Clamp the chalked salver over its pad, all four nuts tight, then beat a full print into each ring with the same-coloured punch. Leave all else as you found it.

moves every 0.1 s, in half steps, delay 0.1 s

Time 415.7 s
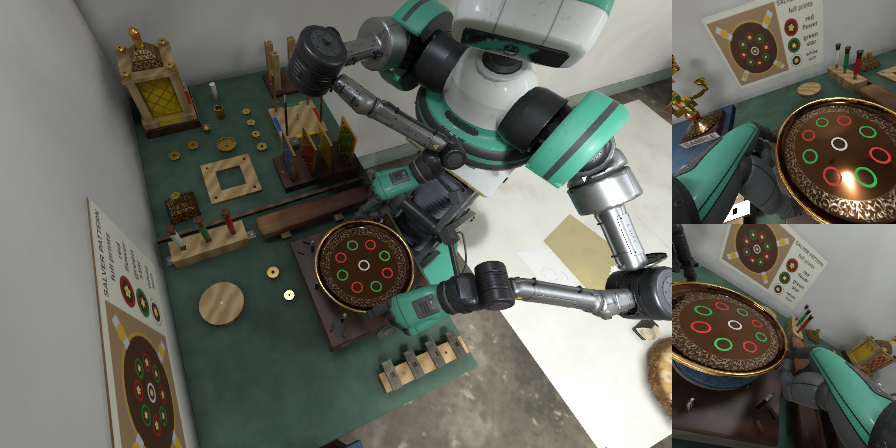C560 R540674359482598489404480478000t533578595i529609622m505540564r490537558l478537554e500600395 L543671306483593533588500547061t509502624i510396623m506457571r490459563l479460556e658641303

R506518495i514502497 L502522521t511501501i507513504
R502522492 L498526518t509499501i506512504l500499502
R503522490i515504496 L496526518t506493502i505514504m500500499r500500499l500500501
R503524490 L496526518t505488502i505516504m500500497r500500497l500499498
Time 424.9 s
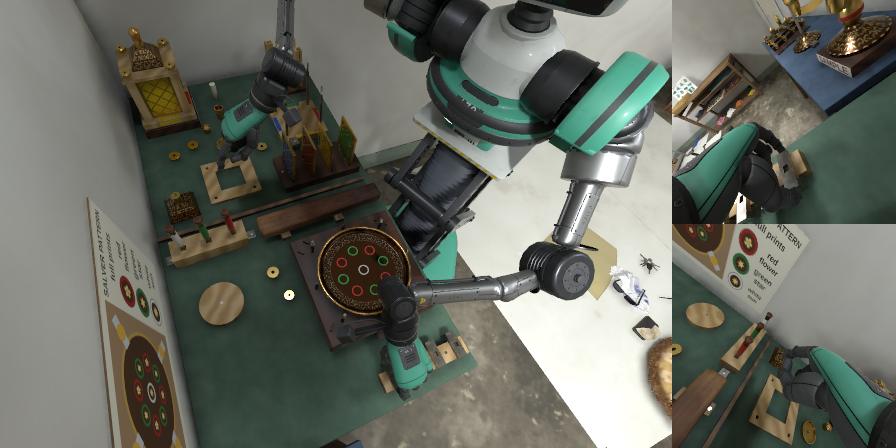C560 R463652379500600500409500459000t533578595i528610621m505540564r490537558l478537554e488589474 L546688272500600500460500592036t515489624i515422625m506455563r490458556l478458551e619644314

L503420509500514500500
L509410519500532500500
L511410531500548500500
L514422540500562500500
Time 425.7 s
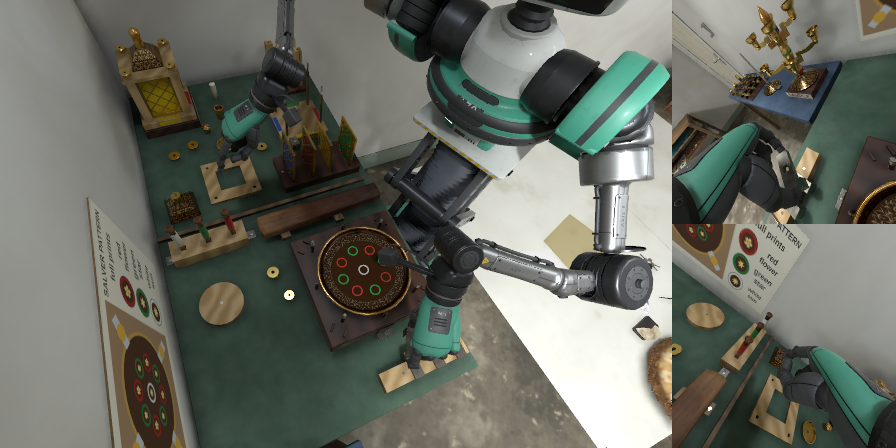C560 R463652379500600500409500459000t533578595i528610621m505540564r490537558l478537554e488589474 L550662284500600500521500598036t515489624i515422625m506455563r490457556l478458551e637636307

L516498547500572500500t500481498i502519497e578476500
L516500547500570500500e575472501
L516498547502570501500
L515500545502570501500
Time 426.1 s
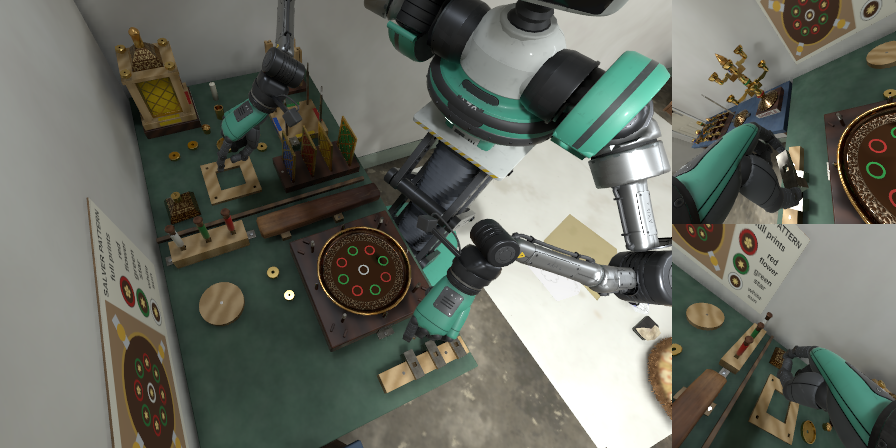C560 R463652379500600500409500459000t533578595i528610621m505540564r490537558l478537554e488589474 L554661294500600499566501575036t514489624i515422625m506455563r490457556l478458551e652631307

L515498545502572501500t501480497
L517500545502572501500
L517498545502572501500
L515500545502570501500
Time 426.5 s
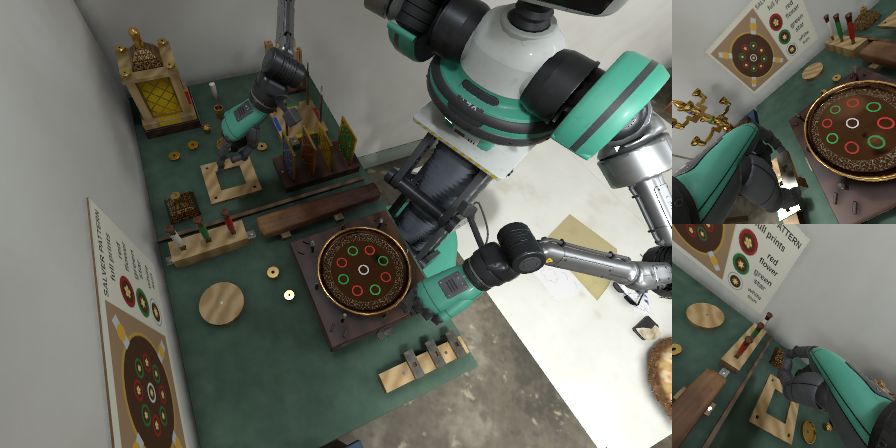C560 R463652379500600500409500459000t533578595i528610621m505540564r490537558l478537554e488589474 L557661304500600499594500534036t514489624i515421625m506455563r490457556l478458551e664624308

L515498545502570501500
L515498545502572501500
L514510542502566501500
L512528535503554499500t501481498
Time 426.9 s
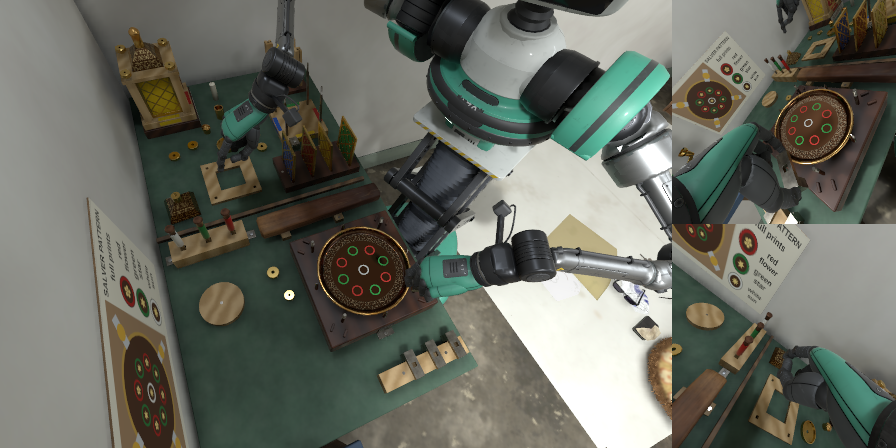C560 R463652379500600500409500459000t533578595i528610621m505540564r490537558l478537554e488589474 L561661313500600499599500484036t514489624i515421625m506455563r490457556l478458551e668620308

L509540524503538499500
L505540510
L501530503
L500514500
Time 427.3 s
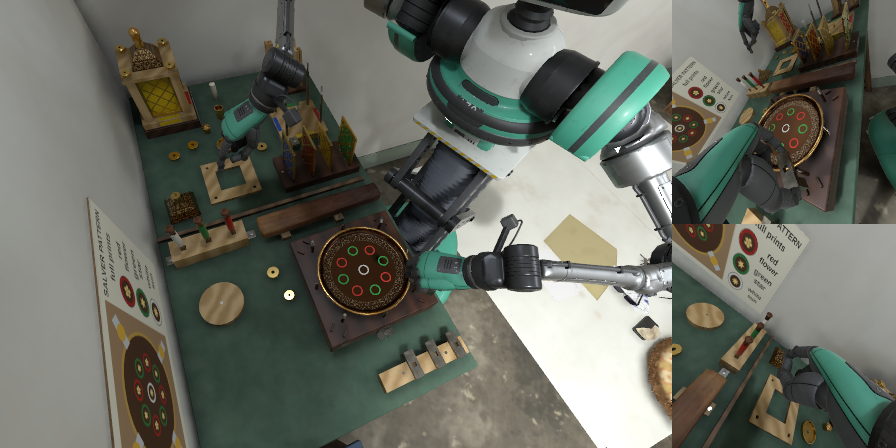C560 R463652379500600500409500459000t533578595i528610621m505540564r490537558l478537554e488589474 L562668317500600500593500463036t514489624i515422625m506455563r490457556l478458551e667623309

hold
hold
hold
L499502504501498498500
L498506508501498496500
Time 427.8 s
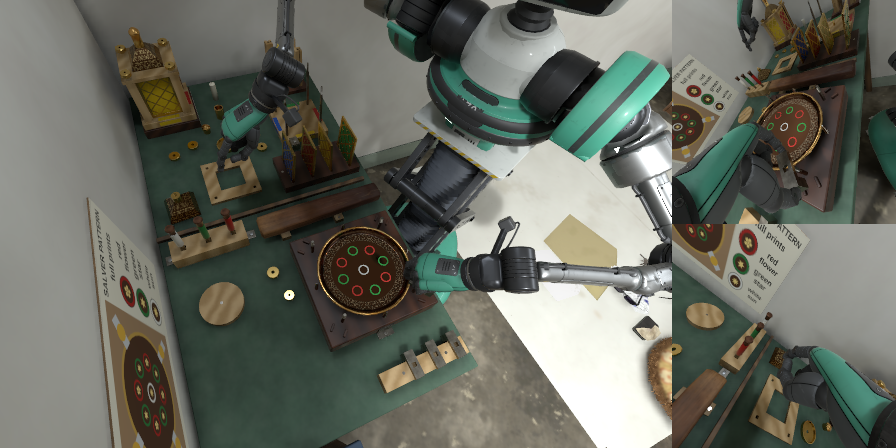C560 R463652379500600500409500459000t533578595i528610621m505540564r490537558l478537554e488589474 L562670317500600501593500463036t514489624i515422625m506455563r490457556l478458551e667623309

L498512508
L499518502
L500522500
L500524500
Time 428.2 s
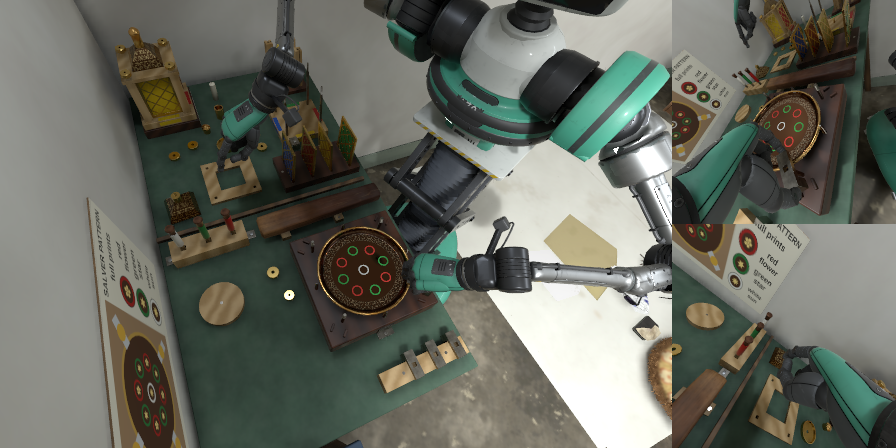C560 R463652379500600500409500459000t533578595i528610621m505540564r490537558l478537554e488589474 L562673318502600501593499464036t514489624i515422625m506455563r490457556l478458551e666625309

L500524500
L502522501
L500514500
hold
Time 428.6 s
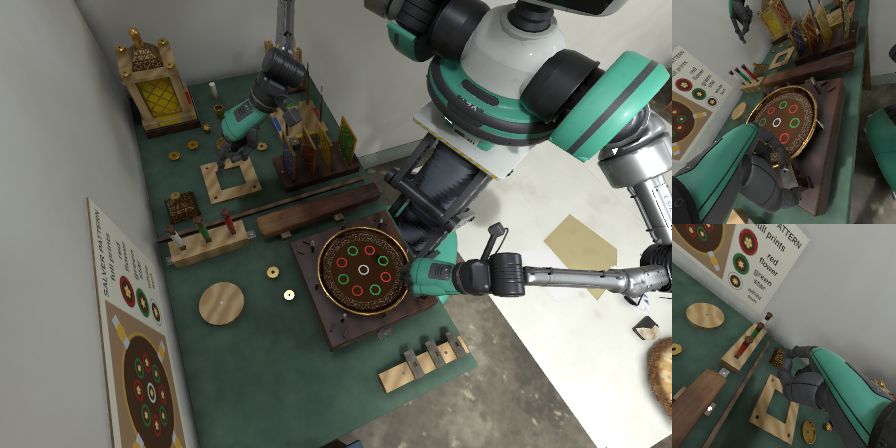C560 R463652379500600500409500459000t533578595i528610621m505540564r490537558l478537554e488589474 L562677318501600501593499464036t514489624i515422625m506455563r490457556l478458551e666627310

hold
hold
Lt500490499i501510499
Lt501500500i500501500
Lt500501500i500499500
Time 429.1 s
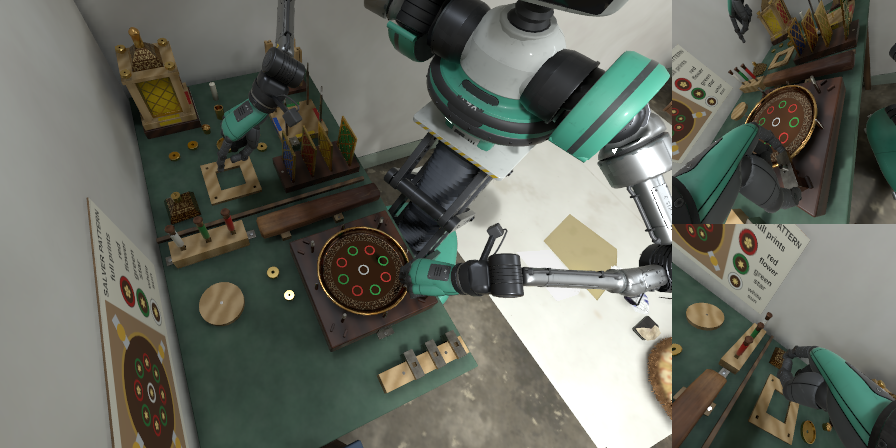C560 R463652379500600500409500459000t533578595i528610621m505540564r490537558l478537554e488589474 L562678318501600501593499464036t514489624i515422625m506455563r490457556l478458551e666627310

Lt500501500i500498500
Lt500502500i500498500
Lt500502500i500498500
Lt500508500i500491500m500501504r500502504l500500502
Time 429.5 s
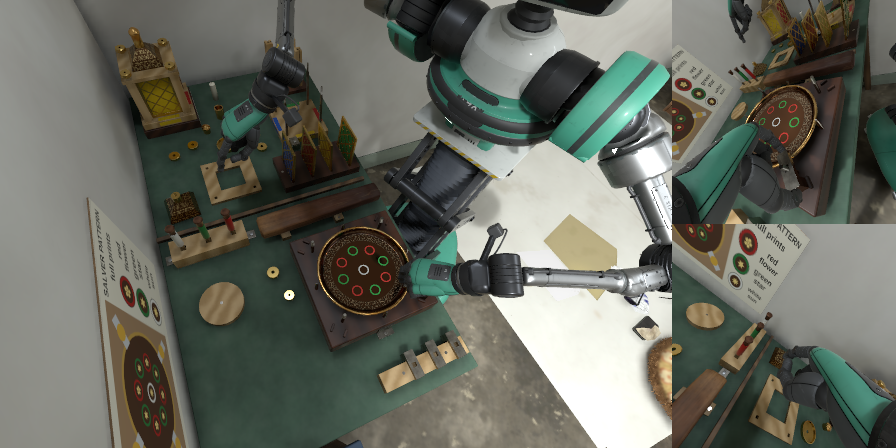C560 R463652379500600500409500459000t533578595i528610621m505540564r490537558l478537554e488589474 L562678318501600501593499464039t515491624i515419625m506455563r490457556l478458551e666627310

Lt500512500i500486500m500502507l500501503
Lt501514500i501486501m500502508r500502507l501503504
Lt501513499i501486499m500500506l501502505
Li501491499m500499504l500500503
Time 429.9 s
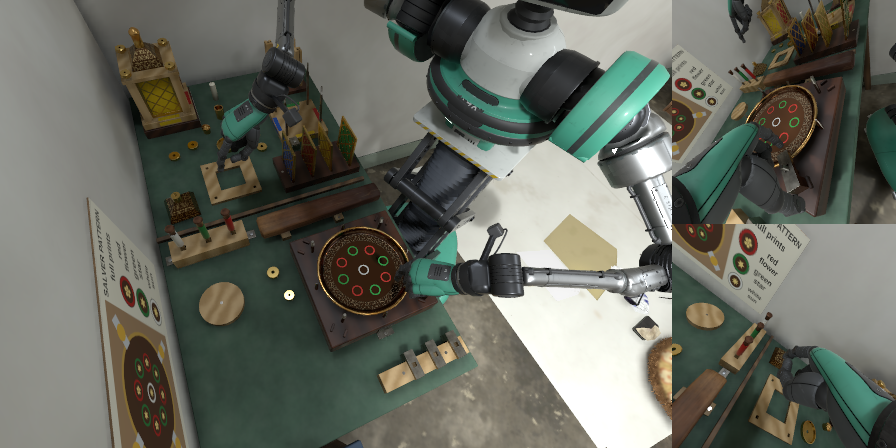C560 R463652379500600500409500459000t533578595i528610621m505540564r490537558l478537554e488589474 L562678318501600501593499464057t515503625i515405626m506457569r490459560l478460554e666627310

Lm500499503r500500502l500500503
Li500498499r500500502
Lr500500502
Lr500500502l501500502
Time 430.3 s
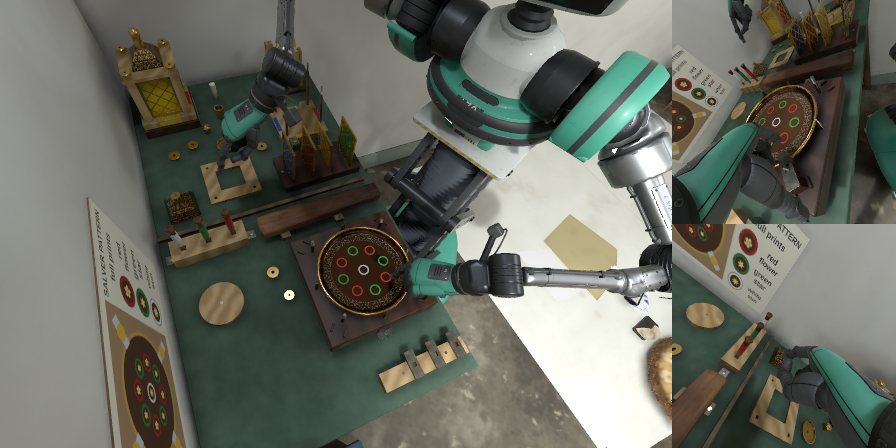C560 R463652379500600500409500459000t533578595i528610621m505540564r490537558l478537554e488589474 L562678318501600501593499464069t515511624i515397624m506456574r490459565l478461558e666627310

hold
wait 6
L500492500
L500480500
L500464494500504500500
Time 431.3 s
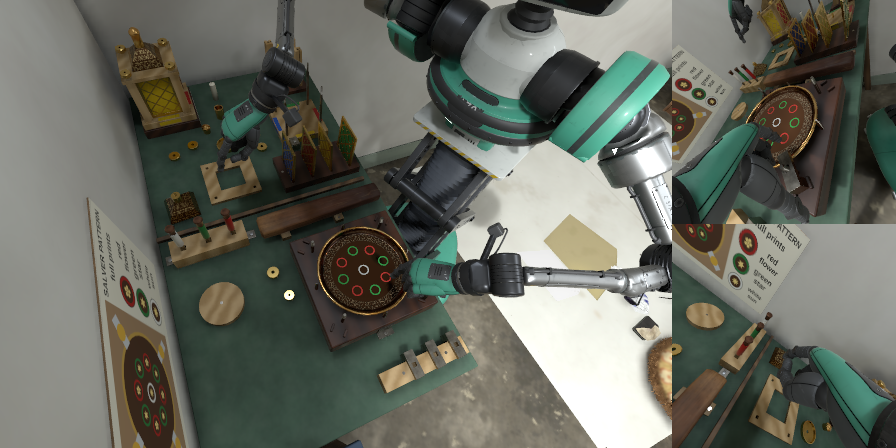C560 R463652379500600500409500459000t533578595i528610621m505540564r490537558l478537554e488589474 L562677318501600501593499464070t515511624i515396624m506456574r490459566l479461560e666627310

L500450481500512500500
L497452455500526500500
L494468425500542500500
L492484405502554501500
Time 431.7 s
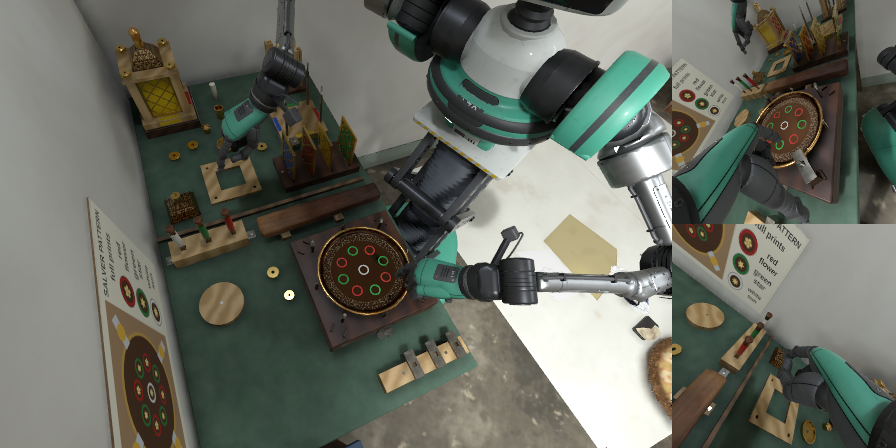C560 R463652379499600500409500459000t533578595i528610621m505540564r490537558l478537554e488589474 L561669312502600500588499453070t515511623i515396624m506456574r490459566l479461560e664625308

L492492399501560503500
L494504401499560502500
L493518403499558502500
L494540418499550502500
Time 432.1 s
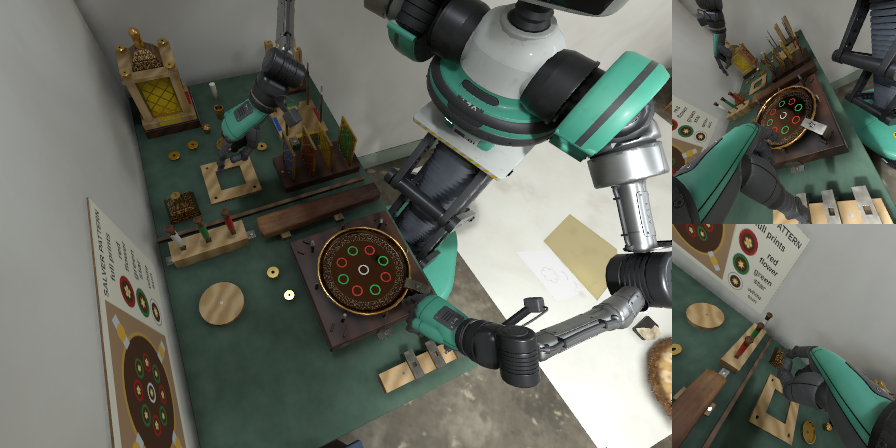C560 R463652379499600500409500459000t533578595i528610621m505540564r490537558l478537554e488589474 L560668294500600501566500425070t515511623i515396624m506456574r490459566l479461560e649629305

L496560440500536500500
L499564462498524499500
L499550477496514499500
L500528487
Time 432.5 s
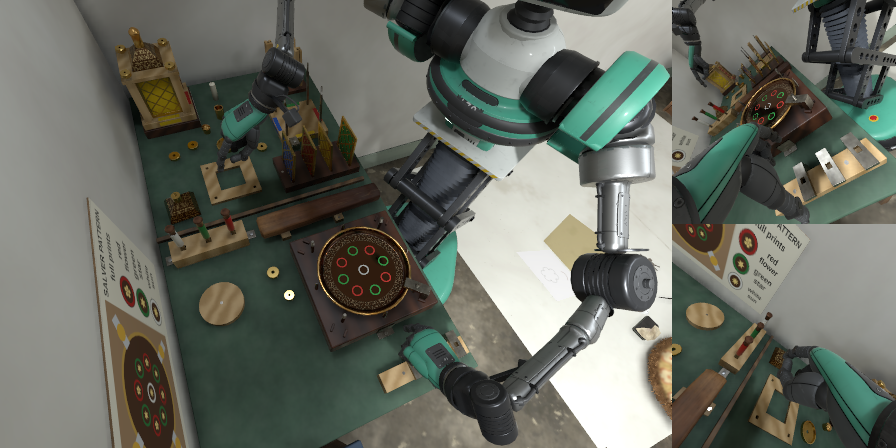C560 R463652379500600500409500459000t533578595i528610621m505540564r490537558l478537554e488589474 L559679280500600501541501409070t515511623i515396624m506456574r490459566l479461560e633630304

L501510496498502499500
hold
hold
L500500500
hold
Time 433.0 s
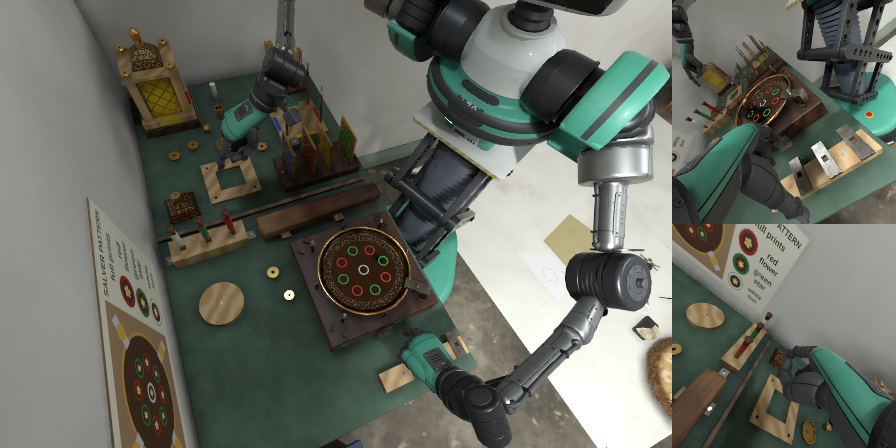C560 R463652379500600500409500459000t533578595i528610621m505540564r490537558l478537554e488589474 L559682279500600500540500408070t515511623i515396624m506456574r490459566l479461560e630631304

L500500500
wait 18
L500502500t500497501i500501501
L501516496t500491501i500511501
L502530492t500486501i500516501
L502540492
L501540496497500501500t500491500i500511500e495504503
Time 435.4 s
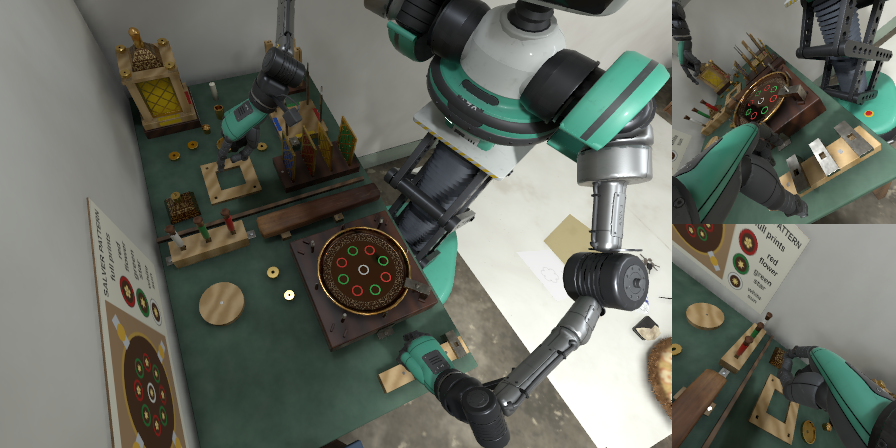C560 R463652379500600500409500459000t533578595i528610621m505540564r490537558l478537554e488589474 L559685278500600500540500408056t516502625i515406625m506456574r490459566l479461560e629631304

L500532500t500490499i500512500
L501520498t500489500i500506500
L500512500t500498500i500501500
Lt500497500i500505500m500500499r500500499l500500499
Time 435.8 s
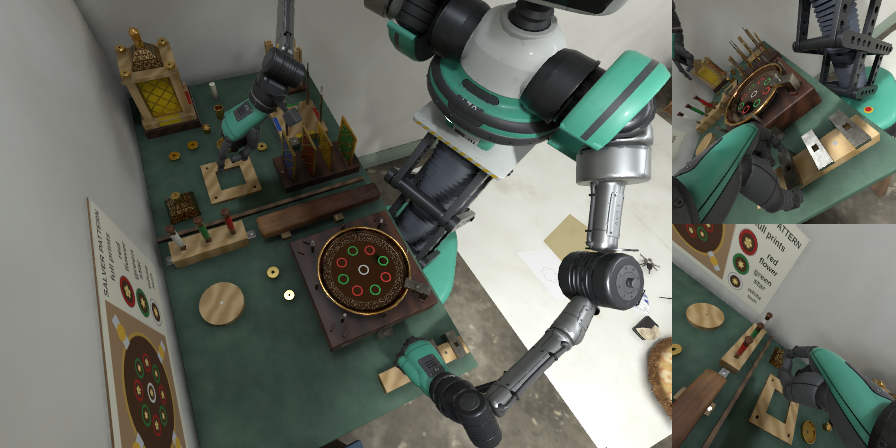C560 R463652379500600500409500459000t533578595i528610621m505540564r490537558l478537554e488589474 L559692277500600499540500408038t516490624i515419625m506456574r490459566l479461560e628632305

Lt500488499i501517498m500500497r500500497l500500497
L500498500t501474496i502528495
Lm500500497r500500497
Lt502473495i503527494m500500497r500500497l501499497
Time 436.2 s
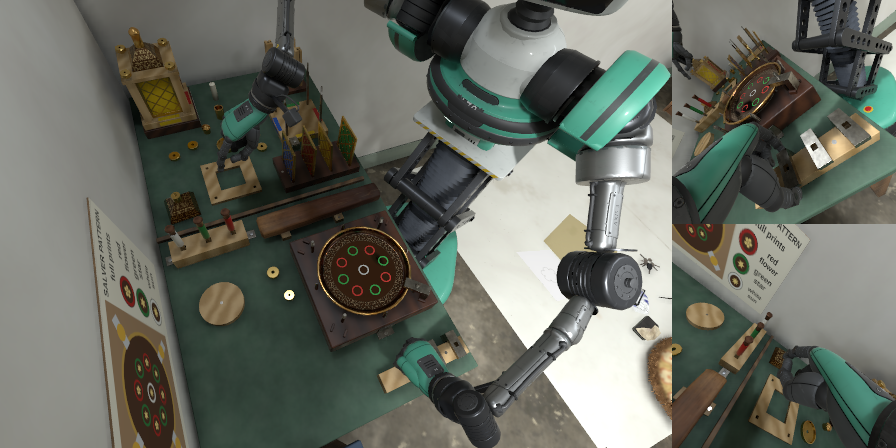C560 R463652379500600500409500459000t533578595i528610621m505540564r490537558l478537554e488589474 L559692277500600499540500408035t515488625i515421625m506456572r490459564l479461558e628632305

Lm500500497
Lt501475496i503526495m500500497r500500497
Lt501477496i502525495m500500497r500500497l500500498
Lt501479497i502523496m500500497l500500498
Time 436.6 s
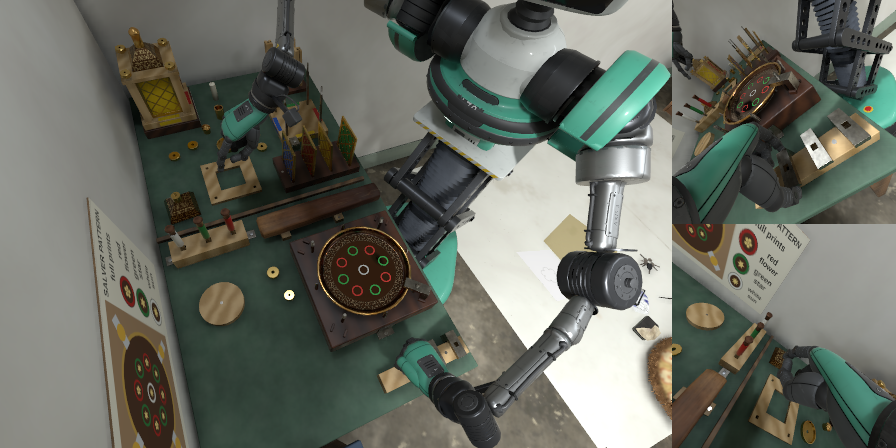C560 R463652379500600500409500459000t533578595i528610621m505540564r490537558l478537554e488589474 L559692277500600499540500408034t515488625i515421625m506456568r490459561l479460555e628632305

L500496500t501481497i502521496m500500497r500499497l500500498
L500484500t501482498i503520497m500500497l500499498
L502470501t501483498m500499498
L502450501i502519497m500499498r499499499
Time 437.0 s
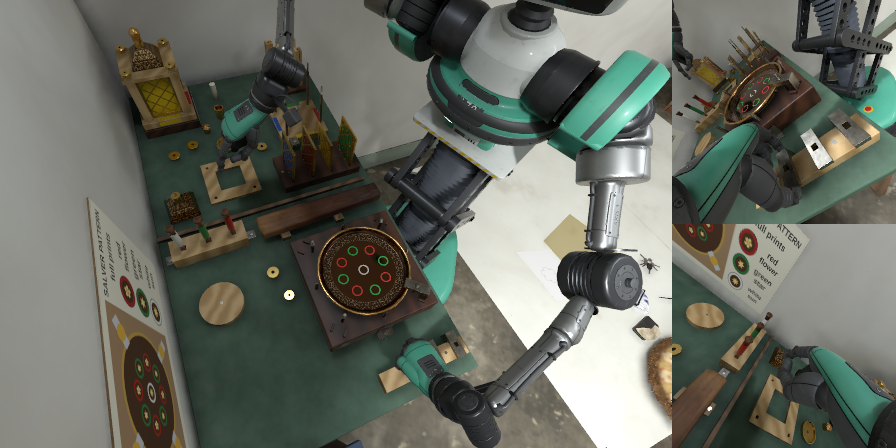C560 R463652379500600500409500459000t533578595i528610621m505540564r490537558l478537554e488589474 L559692277500600499540500408035t515488625i515421625m506456565r490459558l479460553e628632305

L501434504r499499499l500499499
L496420518500504500500t501482498i502520497
L492414537501510498500
L489416555501516498500
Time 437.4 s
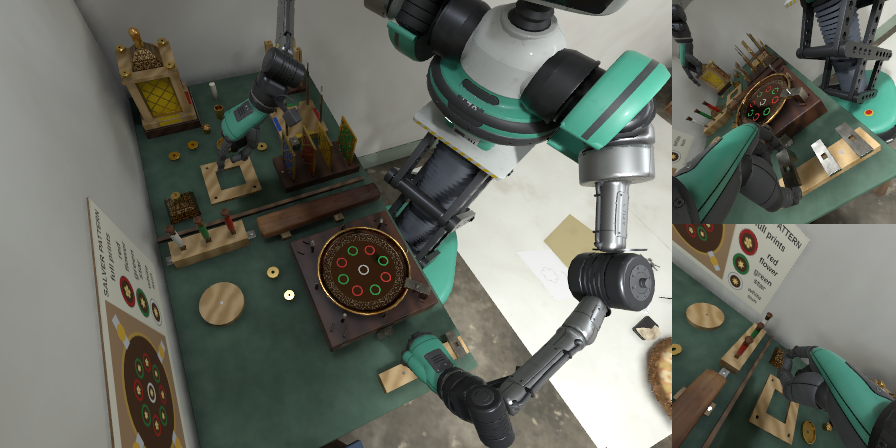C560 R463652379500600500409500459000t533578595i528610621m505540564r490537558l478537554e488589474 L559679279499600499539499408035t515488625i515421625m506455563r490458556l478458551e631629304

L487420567500520500500t501480497i501520496r500499499
L485440581502522501500t501479497i501521496e501492496
L483460593503526499500e494500500
L480482603503528499500e486510504
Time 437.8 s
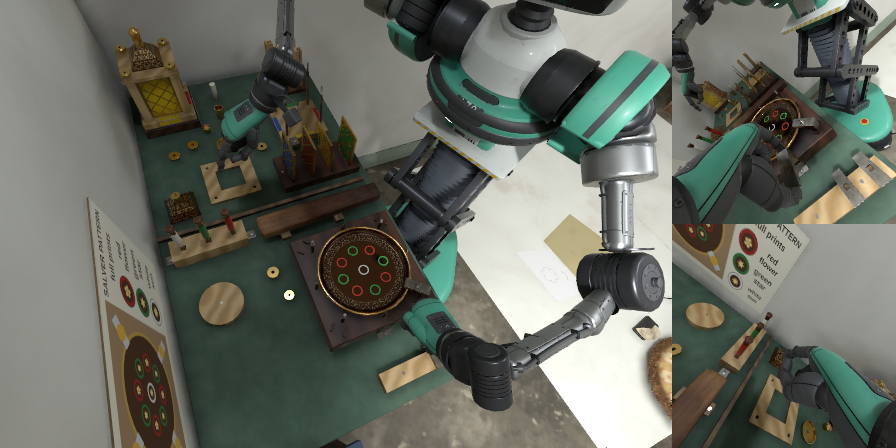C560 R463652379500600500409500459000t533578595i528610621m505540564r490537558l478537554e488589474 L556664292500600499527499404035t515488625i515421625m506455563r490457556l478458551e633627303

L479494607502530501500t501480497e481516507
L479500607502530501500
L479500607501530498500e468506507
L479500607501528498500e465496504
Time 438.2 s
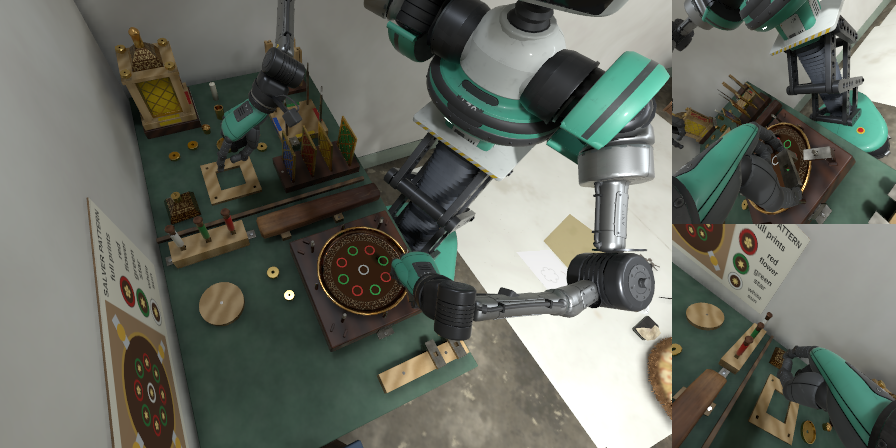C560 R463652379500600500409500459000t533578595i528610621m505540564r490537558l478537554e488589474 L552661313500600499506500400036t515489625i515421625m506455563r490457556l478458551e629630304

L479498607500528500500t501481497i502520496e460500506
L479498605502530501500e451510514
L479498605502530501500e445514520
L479498607502528501500e442500517
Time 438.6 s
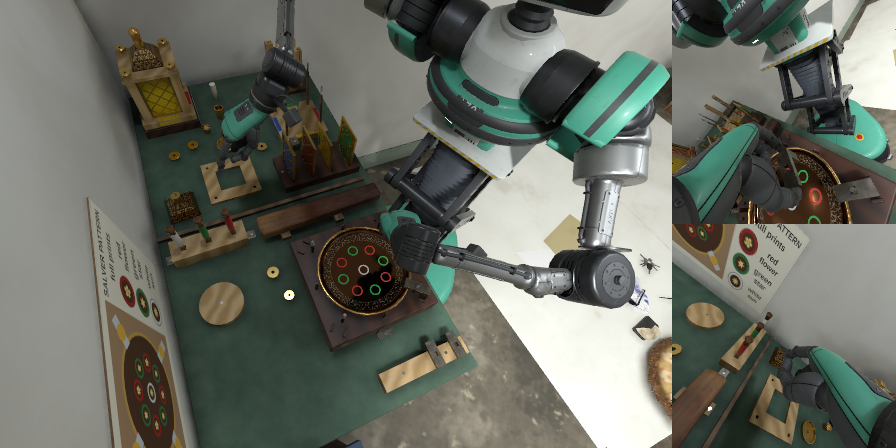C560 R463652379500600500409500459000t533578595i528610621m505540564r490537558l478537554e488589474 L548661335500600499485499401036t515489624i515422625m506455563r490457556l478458551e621630305

L480502603500528500500i501518497e441492515
L485520581500522500500e453498516
L489538555503516499500
L496542526
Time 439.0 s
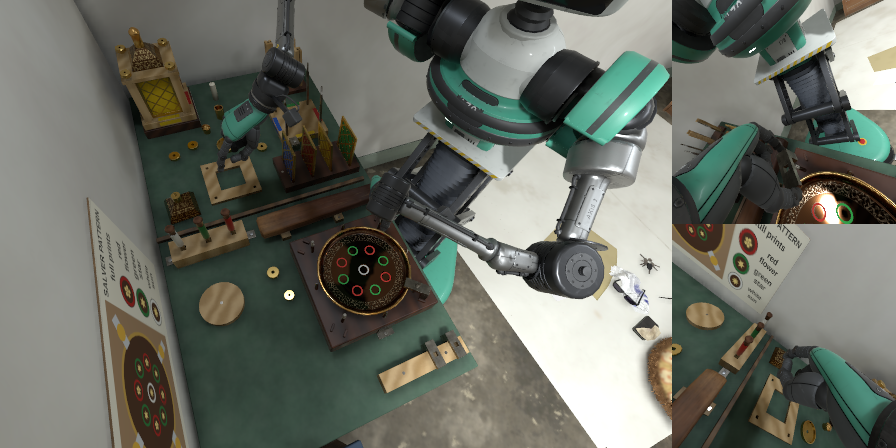C560 R463652379500600500409500459000t533578595i528610621m505540564r490537558l478537554e488589474 L544663355500600499466499406036t515489624i514422625m506455563r490457556l478458551e609630309

L499536508t501482498
L501518498499500502500i503518497
L500506500
Li502517497
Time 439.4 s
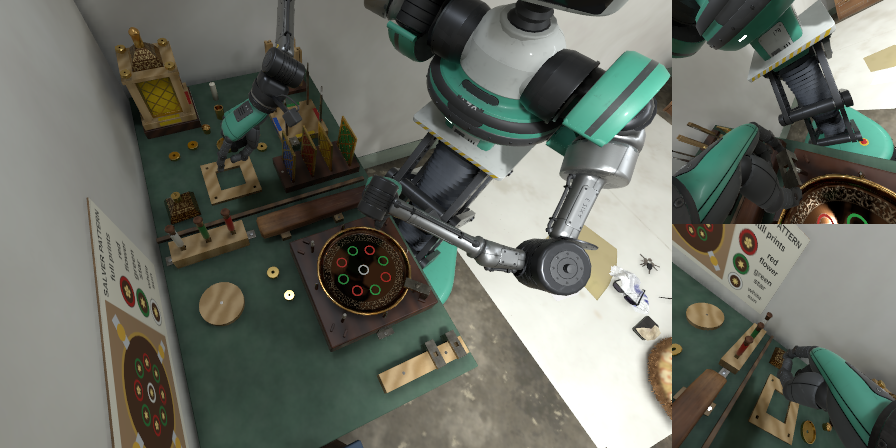C560 R463652379500600500409500459000t533578595i528610621m505540564r490537558l478537554e488589474 L544670358501600500463500407036t515489624i514422625m506455563r490457556l478458551e608633311

hold
Lt501480498i502519497
hold
L504502501
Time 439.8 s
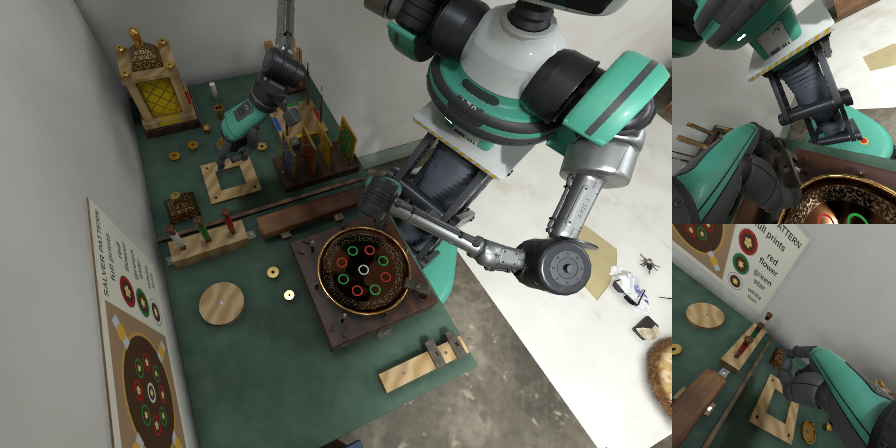C560 R463652379500600500409500459000t533578595i528610621m505540564r490537558l478537554e488589474 L543670359500600500463500407036t515489624i515422625m506455563r490457556l478458551e608633311

L507506504497498501500
L506512506496498501500
L503518503
L502522501
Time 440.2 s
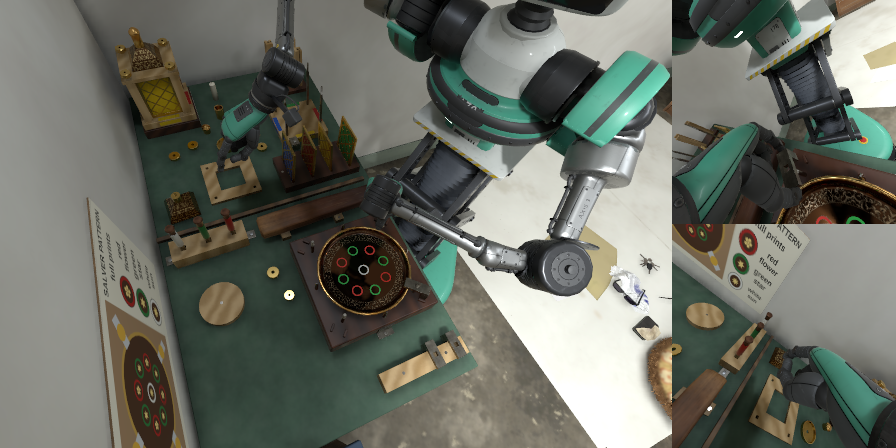C560 R463652379500600500409500459000t533578595i528610621m505540564r490537558l478537554e488589474 L544672359500600498464498407036t515489625i516421626m506455563r490457556l478458551e609634311

L500524500
L500526500
L500526500
L500520500
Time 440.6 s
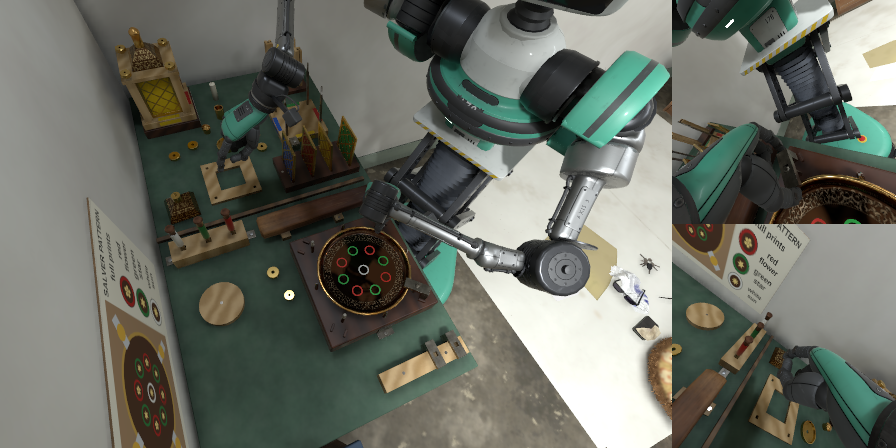C560 R463652379500600500409500459000t533578595i528610621m505540564r490537558l478537554e488589474 L544677359500600498464498407036t515489624i516421626m506455563r490457556l478458551e610635312

hold
L502500501
Lt502479497i501520496
hold
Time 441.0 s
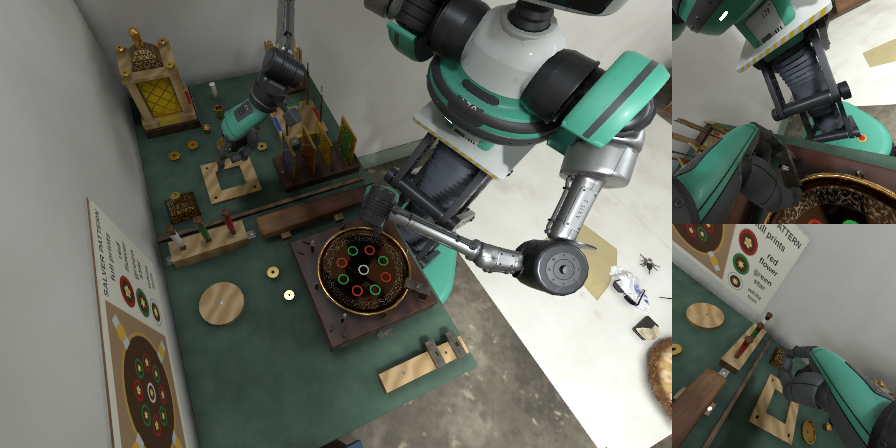C560 R463652379500600500409500459000t533578595i528610621m505540564r490537558l478537554e488589474 L544679359500600498464498407036t515489625i516421625m506455563r490457556l478458551e610636312

L500500500t501490499i500510499
Lt499500500i501500500
Lt500501500i501499500
Lt500501500i501498500
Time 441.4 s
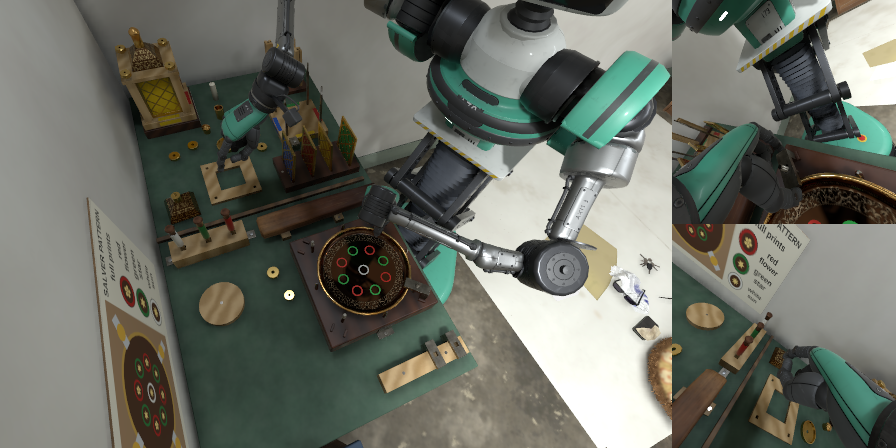C560 R463652379500600500409500459000t533578595i528610621m505540564r490537558l478537554e488589474 L544679359500600498464498407037t515490624i515421625m506455563r490457556l478458551e610636312

Lt500502500i500498500
Lt500502500i500497500
Lt500508500i500491500m500501504r500501504l500501503
Lt500512500i500486500m500501506
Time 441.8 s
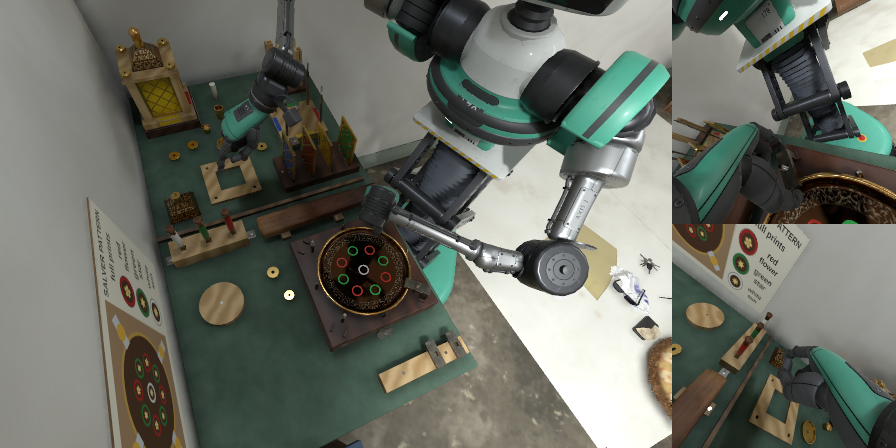C560 R463652379500600500409500459000t533578595i528610621m505540564r490537558l478537554e488589474 L544679359500600498464498407041t515492625i515418625m506455563r490457556l478458551e610636312

Lt500515500i500486501r500502507l501502506
Lt500513499i500486499m500500506l500501503
Lm500500506r500500504l500500503
Lr500500502l500500502
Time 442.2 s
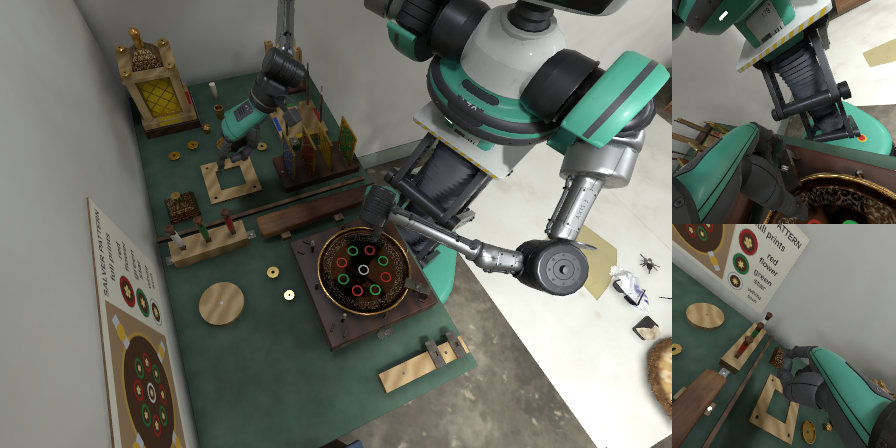C560 R463652379500600500409500459000t533578595i528610621m505540564r490537558l478537554e488589474 L544679359500600498464498407067t515509624i515399625m506456570r490459563l478460556e610636312

Li500498499m500500503r500500502
hold
Lr500500502l501500501
hold
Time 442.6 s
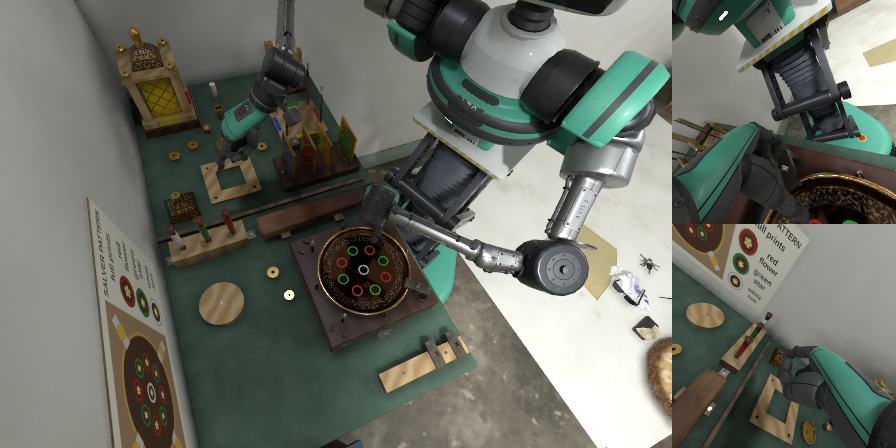C560 R463652379500600500409500459000t533578595i528610621m505540564r490537558l478537554e488589474 L544679359500600498464498407068t515511623i515400626m506456574r490459565l478460558e610636312

L500490500r500501501
L500476500l500501501
L502460492500498500500
L509450480500494500500
L516452455500486500500
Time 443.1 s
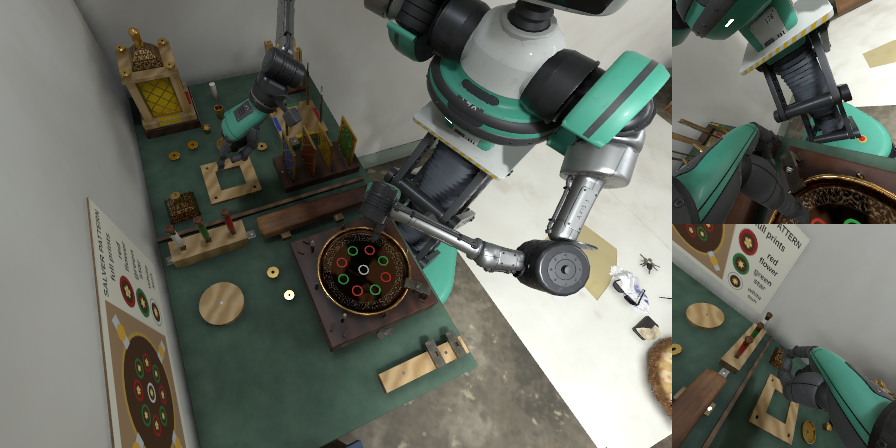C560 R463652379500600500409500459000t533578595i528610621m505540564r490537558l478537554e488589474 L544675359500600498464498407068t515511623i515400626m506456574r490460566l479461559e610635311

L529466423500478500500
L536482400502472501500e578478466
L540492393502468501500
L538494393502468501500
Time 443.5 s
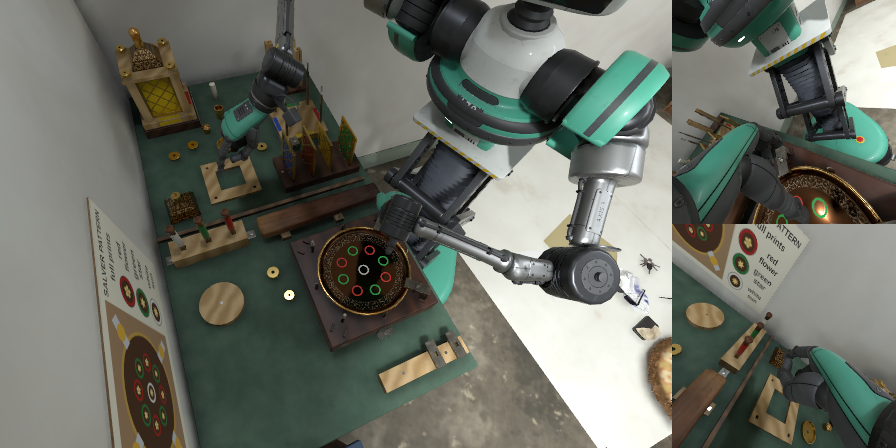C560 R463652379500600500409500459000t533578595i528610621m505540564r490537558l478537554e488589474 L549668345500600499478498403068t515511623i515400626m506456574r490460566l478461559e620631306

L538498394500470500500
L538500394500470500500
L540500395501470498500
L540498395500470500500
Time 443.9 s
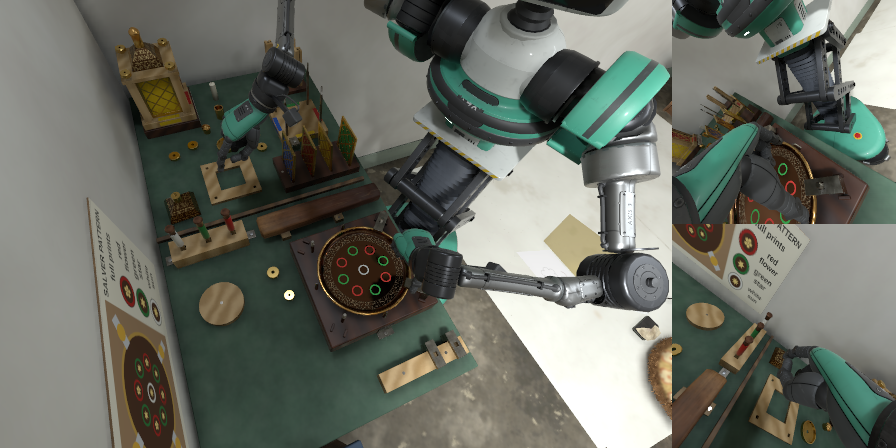C560 R463652379500600500409500459000t533578595i528610621m505540564r490537558l478537554e488589474 L557667323500600499500499400068t515511623i515400626m506456574r490460566l478461559e635627303

L538500394500468500500e545478496
L537508396500470500500e539480498
L536524400500470500500e529488501
L532546412500474500500e520500504
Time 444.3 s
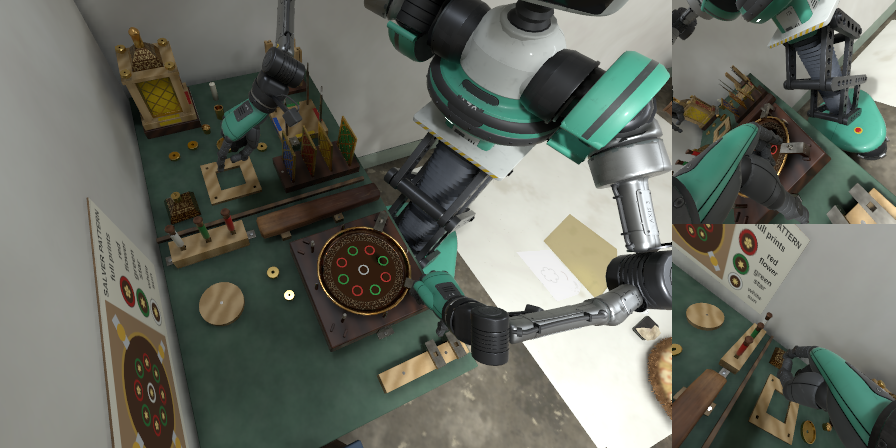C560 R463652379500600500409500459000t533578595i528610621m505540564r490537558l478537554e488589474 L565668302500600500522500402068t515511623i515400626m506456574r490460566l478461559e645624302

L528562425500478500500
L520562443500484500500
L513546464500490500500
L506526481498494499500
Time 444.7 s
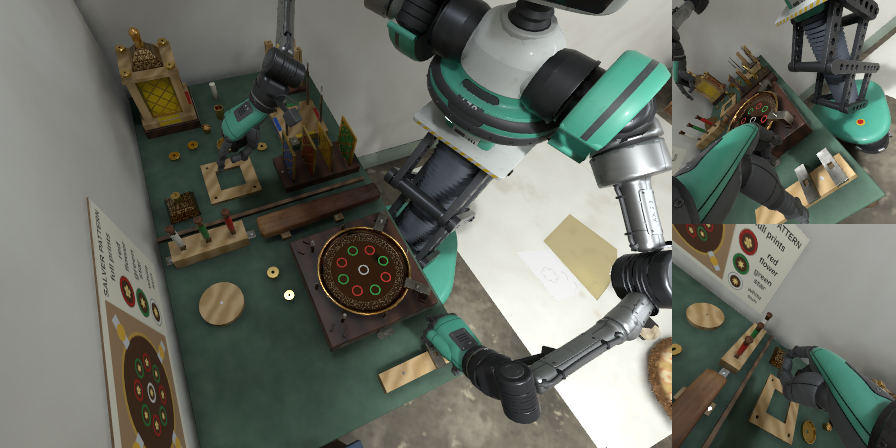C560 R463652379500600500409500459000t533578595i528610621m505540564r490537558l478537554e488589474 L571679286500600501537501407068t515511623i515400626m506456574r490460566l478461559e647625303

hold
L500502500
hold
hold
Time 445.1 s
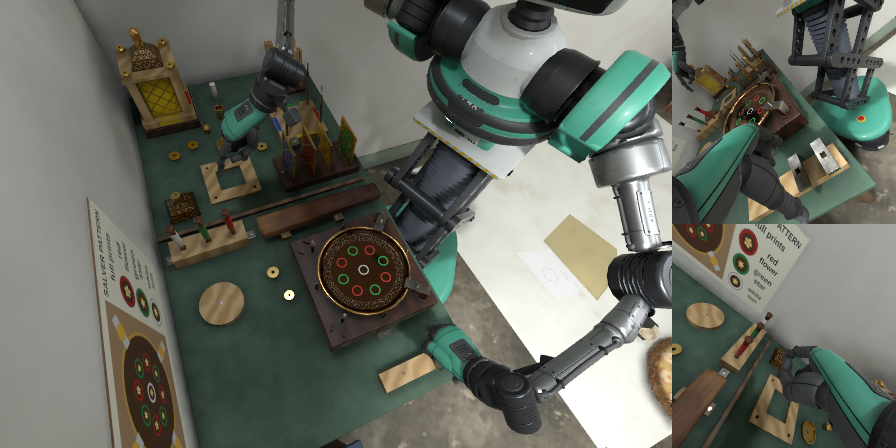C560 R463652379500600500409500459000t533578595i528610621m505540564r490537558l478537554e488589474 L572683283500600500540500408068t515511623i515400626m506456574r490460566l478461559e647626303

L500498500
hold
hold
L499498502
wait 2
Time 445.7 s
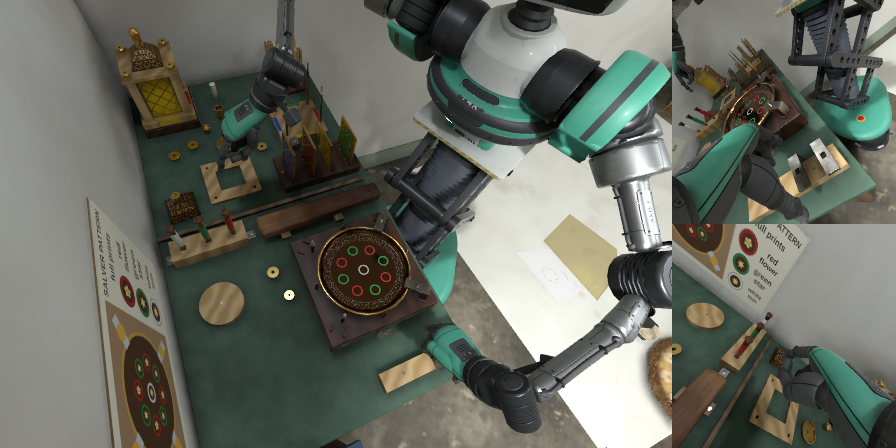C560 R463652379500600500409500459000t533578595i528610621m505540564r490537558l478537554e488589474 L572683283500600500540500408068t515511623i515400626m506456574r490460566l478461559e647626303

L500500500
L500502500t500495501i499500500
L501514498t500489501i499506500
L503528499499500502500t500486501i500509500
L503536499t500488500i500509499
L502536501t500490499i500508499
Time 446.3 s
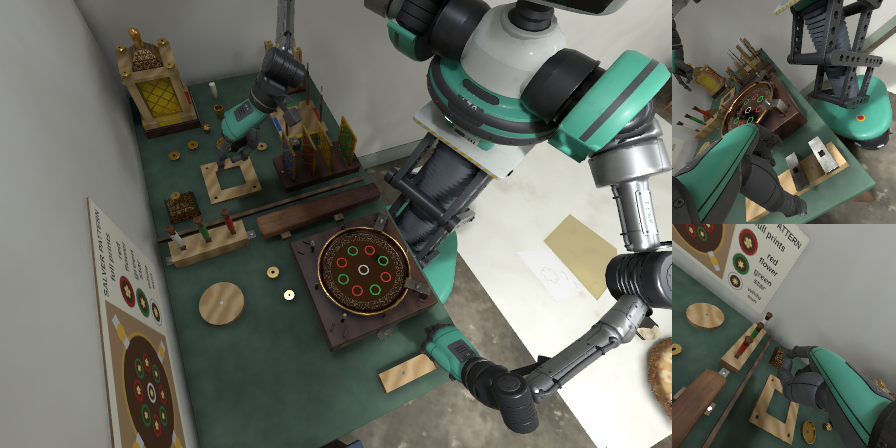C560 R463652379500600500409500459000t533578595i528610621m505540564r490537558l478537554e488589474 L572685283500600500540500408055t515501625i515407626m506456574r490460566l478461559e647627303

L500530500t500490500i500510500
L500520500t500498500i500502500
Lt501493500i501508500m500500499r500499499l501500499
Lt501485499i501516499m500500497r500500497l501500498
